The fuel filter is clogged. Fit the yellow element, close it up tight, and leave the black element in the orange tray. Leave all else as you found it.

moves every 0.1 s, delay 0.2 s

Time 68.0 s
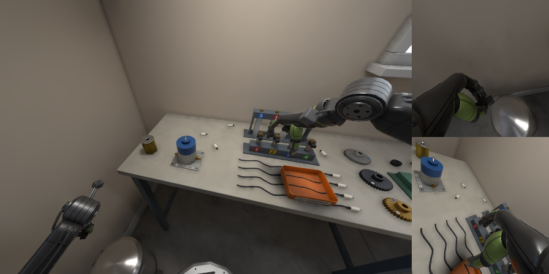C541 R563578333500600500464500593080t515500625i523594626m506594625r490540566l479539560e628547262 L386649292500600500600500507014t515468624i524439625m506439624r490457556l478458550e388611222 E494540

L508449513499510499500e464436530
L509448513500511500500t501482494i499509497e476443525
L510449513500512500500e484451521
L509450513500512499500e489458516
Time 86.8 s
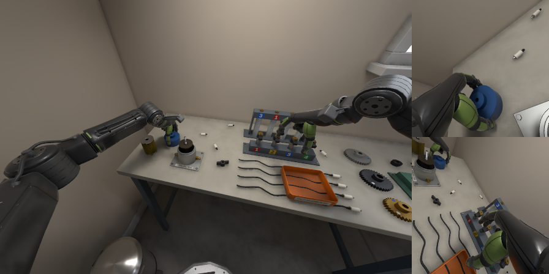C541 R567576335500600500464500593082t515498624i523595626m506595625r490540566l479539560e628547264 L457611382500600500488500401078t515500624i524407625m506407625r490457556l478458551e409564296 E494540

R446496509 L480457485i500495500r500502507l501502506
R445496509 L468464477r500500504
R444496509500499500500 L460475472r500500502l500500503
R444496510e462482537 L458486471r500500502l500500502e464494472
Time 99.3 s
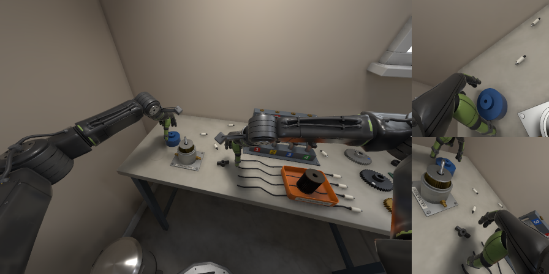C541 R522602342500600500482500598077t515501625i524593626m506593625r490541566l479539560e601542299 L457603382499600500487500401096t516510623i524396625m506396625r490460566l479461559e408560295 E494540

R495514500
hold
R501499499
hold
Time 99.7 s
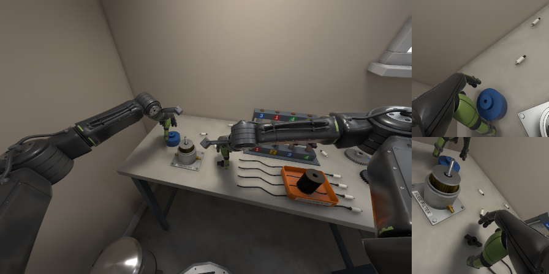C541 R518608344500600499484501599077t515501625i524593626m506593625r490541566l479539560e596544302 L457603381499600500487500401096t516510623i524396625m506396625r490460566l479461559e408560295 E494540

hold
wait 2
R501499499
hold
hold
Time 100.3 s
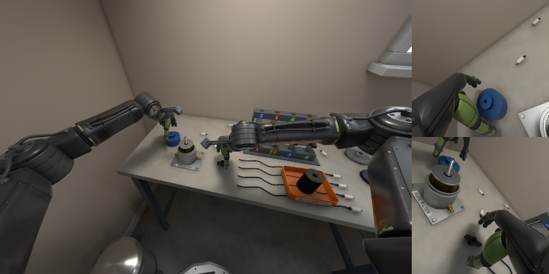C541 R518608344500600500484500599077t515501625i524593626m506593625r490541566l479539560e596544302 L457603381499600500487500401096t516510623i524396625m506396625r490460566l479461559e408560295 E494540

hold
R500508499t500511500i500489500m500488500 L500510500t499485501i500513501m500512500
R500517500 L501521501
R500520500t500511500i500489500m500488500 L501523501t500487501i500511500m500512500e504510501
R500515500t500510500i500489500m500488500 L500516500t500496500i500508499m500505500e502504501
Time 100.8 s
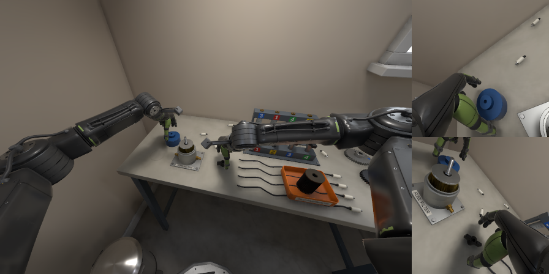C541 R519611344500600499484501599066t515506625i524587626m506587626r490541566l479539560e596547303 L457606382499600500487500401084t515502625i524404626m506403625r490460566l479461559e409562296 E494540

R500508499t500510500i500488500m500488500 L499509499t500498500i500498500m500501500e501504500
Rt500509500i500488500m500488500 Lt500488500i499500500m500503500r500499499l500500499e500503499
Rt500510500i500487500m500488500 Lt501479500i499505501m500507500r500500497l500500497
Rt500510500i500487500m500488500 Lt501475499i499510501m500511499
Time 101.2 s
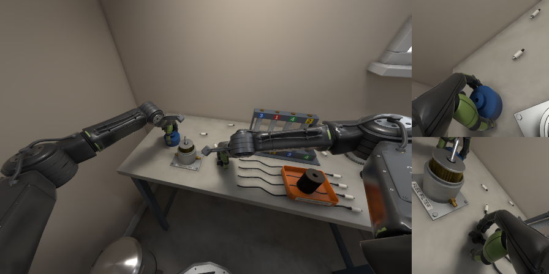C541 R519616344500600500484500599038t515519625i524573626m506571626r490541566l479539560e596549303 L457612382499600500487500401075t515498624i524408626m506408625r490460566l479461559e409564295 E494540

Rt500511500i500493500m500494500 Lt501478499m500512499r500500497l501499497
Rt500506499 Lt500478499i499511501m500513499r500500497l501499497
Rt500507497i499496498m500496497r500500499l500500499 Li499511500r500500497
Rt501514495i498491496m499490495r500500497l500500497 Lr500500497l500500498
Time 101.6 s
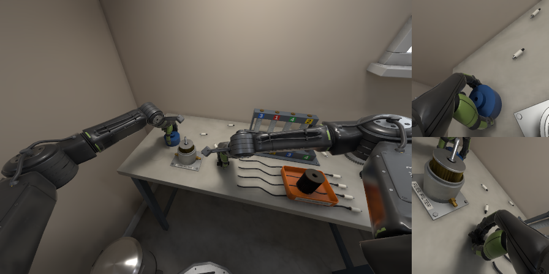C541 R519617344500600500484500599017t515529625i524560626m506561626r490541566l479539560e596549303 L457612382499600500487500401072t515495625i524408626m506407625r491460562l479461556e409564295 E494540

Rt502519494i498489496m499488495
Rt501512496i499494498m500493497r500500497l501500497 Lr500499497l500500498
Rr499500497l501501498
Rl501501498
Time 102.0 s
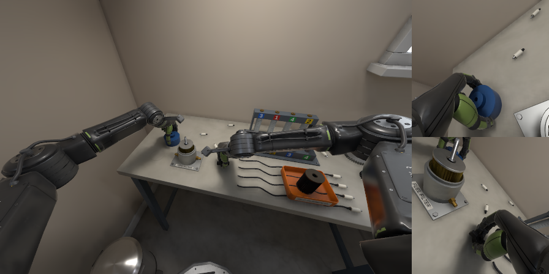C541 R519617344500600500484500599014t516530624i524558625m506559625r491541563l479539557e596549303 L457612382499600500487500401072t515495625i524408626m506408625r491460559l479460553e409564295 E494540

Rr500500497l500500498 Lr499499499l500499499
hold
Rt500513497r500501497l500500498
Lr500499499l500499499
hold
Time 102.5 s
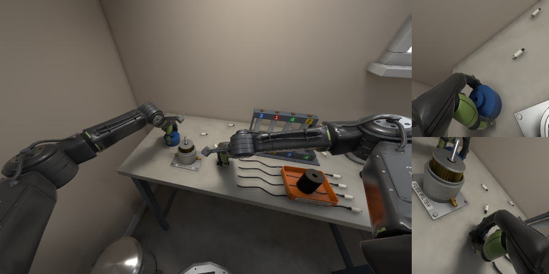C541 R519617344500600500484500599014t516529624i524558625m507559625r490540559l479540554e596549303 L457612382499600500487500401072t515495625i524408626m506408625r490459557l479459551e409564295 E494540

Rr500501498l500501498
hold
hold
hold
R501492499500499500500 L500486499
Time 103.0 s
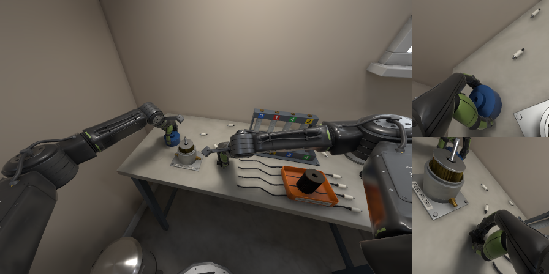C541 R519617344500600500484500599014t516529624i524558625m507559625r490542556l478541551e596549303 L457612382499600500487500401072t515495625i524408626m506408625r490458556l478458551e409564295 E494540

R503486500500497500500 L500471499
R510485501501493501500 L500458499500500499500
R518488501501489501500 L501454498
R521492501500488500500 L505453493
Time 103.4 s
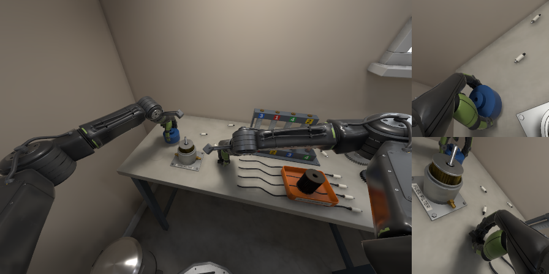C541 R521613344500600500479500598014t516529624i524558625m507559625r490542556l478541551e599547301 L457603382500600500487500401072t515495625i524409626m506408625r490458556l478458551e409560295 E494540

R520495502500489500500 L510454487e501475500
R512496501500493500500 L514458479
L519460472
R499499499500500500500 L523464468
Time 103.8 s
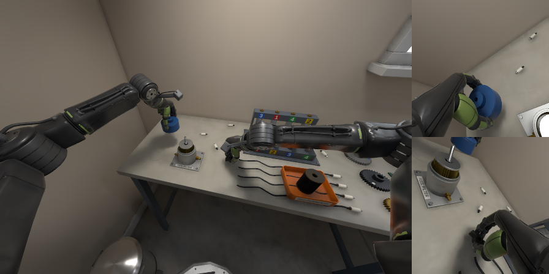C541 R528610345500600500464500593014t516529624i524558625m507559625r490542556l478541551e607547294 L461583377500600500487500401072t515495625i524409626m506408625r490458556l478458551e408550295 E494540

L525466465
L527469463
L526473465
Rt499513496i499495498r499501500l500501500 L522488470
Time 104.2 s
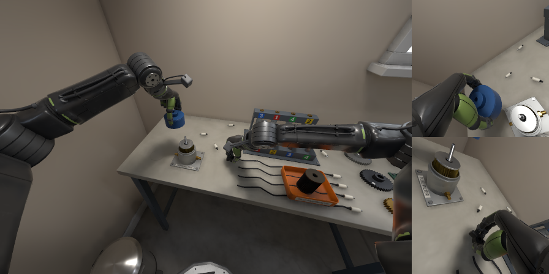C541 R528610346500600500464500593014t516529624i524558625m507559625r490542556l478541551e608547294 L472569362500600500487500401072t515495625i524409626m506408625r490458556l478458551e408542294 E494540

R500499499 L516507477
L509526485e498509501
L504538492e496517501
L501538497e497517501
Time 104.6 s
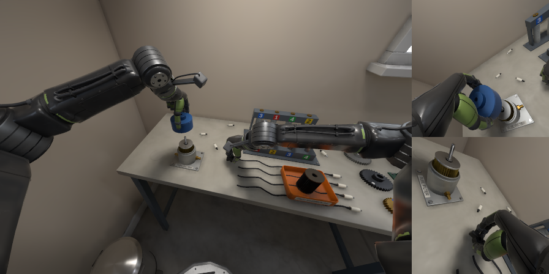C541 R528610346500600500464500593014t515530624i524558625m507560625r490543556l478542551e607547294 L479572353500600500487500401072t515495625i524409626m506408625r490458556l478458551e409542295 E494540

L499530498e497514500
Re499496500 L499515498e497508500
Le501504501
hold
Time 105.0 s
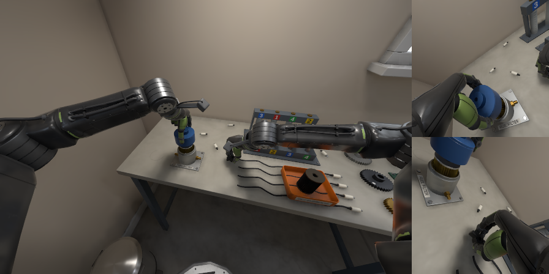C541 R529610346500600500465500593014t514530624i524558625m507560625r490543556l478542551e607546294 L479585352500600499487499401072t515495625i524409626m506408625r490458556l478458551e407548295 E494540

hold
L501502499500500501500
L501506498
L501508498
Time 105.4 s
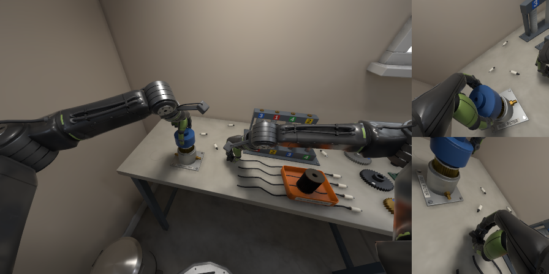C541 R528610346500600500464500593014t514530624i524558625m507560625r490543556l478542551e607546294 L480585352499600500487499401072t515495625i524409626m506408625r490458556l478458551e408549295 E494540

L500509499
L499514499
L499517498
L499515498
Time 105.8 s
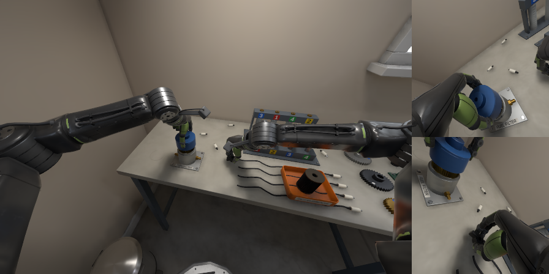C541 R528610346500600500464500593014t514530624i524558625m507560625r490543556l478542551e607546294 L480590352499600499487499401072t515495625i524409626m506408625r490458556l478458551e408551295 E494540

L499509499
L499504499
hold
hold
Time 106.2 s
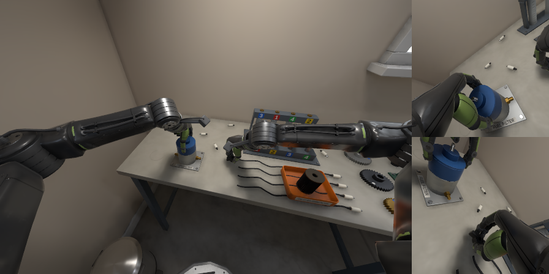C541 R528610346500600500464500593014t514530624i524558625m507560625r490543556l478542551e607546294 L480595352499600500487500401072t515496625i524409626m506408625r490458556l478458551e407554295 E494540

Rt501512496i499496499m499493497 Lt500488500i500505501m500506500
L500499499t499500500i500501500m500501500
Lt500502500i500498500m500498500
L499496499t500504500i500496500m500496500
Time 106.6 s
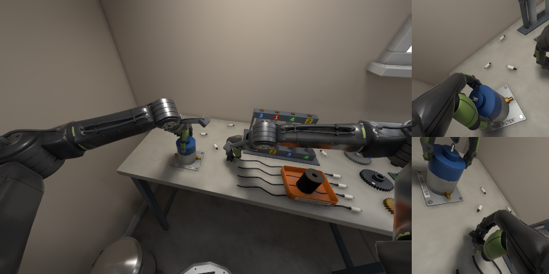C541 R528610346500600500464500593014t515530623i524559625m506560625r490543556l478542551e607546294 L480595352499600500487500401074t515496625i524408626m506407625r490458556l478458551e407554295 E494540

L499486499t500511500i500490500m500489500r500501502l500501501
L499474499t501513499i500492500m500489500r500503503l500502505
L496463497t501509499i500494499m500493500r500501506l500501504
R499496499 L491457494r500501504l501502504e497476496
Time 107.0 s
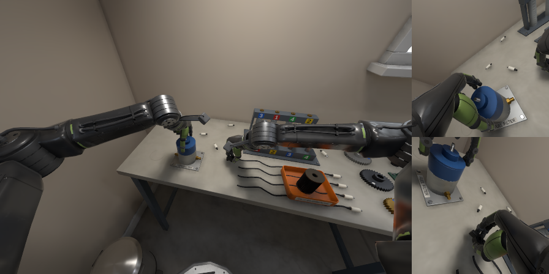C541 R528610346500600500464500593014t515530623i524559625m506560625r490543556l478542551e607546294 L480590352499600500487499401095t515508624i524398626m506397626r490459558l478460552e408551295 E494540

R496485499500503500500 L479459489r500501503l501501504
R491471500500506500500 L468467483r500500502l501501504
R480462501500508499500 L460477479r500500502
R470459503500509499500 L456484478r500500502
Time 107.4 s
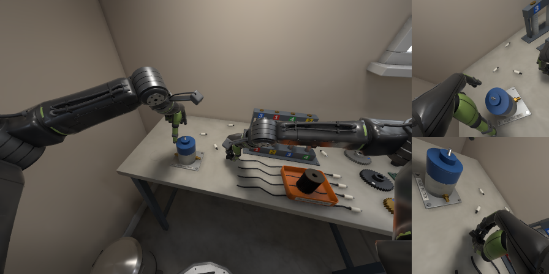C541 R527604346500600500469500595014t515530623i524559625m506560625r490543556l478542551e605543295 L472574348499600500487500401096t515511623i524399626m506395626r490461563l479461558e401544291 E494540

R463461505500509500500e463474519 L455488477r500500502
R459464505500510500500 L456489477
R458465505500510499500 L457489476r500499501e469500465
R458466505500510499500 L457489476r500499501
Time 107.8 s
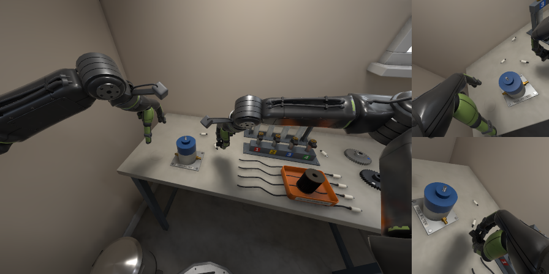C541 R512588348500600500482500598014t515530623i524559625m506560625r490543556l478542551e591533303 L453568338499600500487500401096t515511623i524399626m506395626r490460565l479461559e387544278 E494540

R458466505501510500500 L457488477
R458467505501510500500 L459489478500500500500
R459470505501510500500e449482503 L466491481
R463478505501509500500e453486500 L476493486
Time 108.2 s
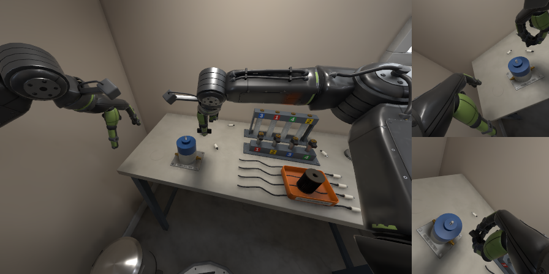C541 R494573351501600500497500600014t515530623i524559625m506560625r490543556l478542551e570524308 L435564329500600500487500401096t515511623i524399626m506395626r490460566l479461559e375545262 E494540

R472497504501508500500 L489495493
R482516503500508501500 L498498498
R492526501500505501500
R498525500
